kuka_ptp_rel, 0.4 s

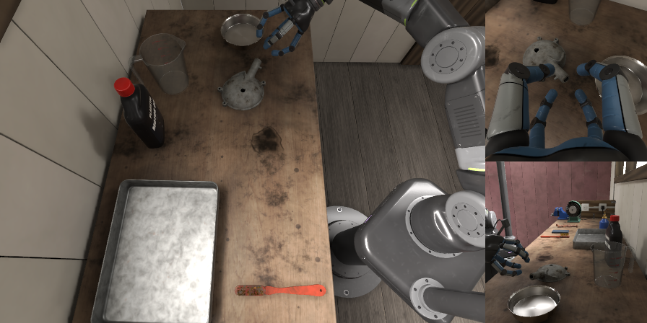R joints 30 59 22 46 -145 -78 -141, 704 -44 100, 28 75 -60, 52 -64 -56, 53, tips 0 -35 146, 34 0 146, 0 34 146, -34 0 146. Camera 290 432 696, 29 -24 -93, -68 -73 -2

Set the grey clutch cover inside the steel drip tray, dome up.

PTP_REL {A1 -0.62, A2 2.86, A3 0.20, A4 -3.31, A5 0.37, A6 -1.37, A7 -0.32}
GRIP(53.2)
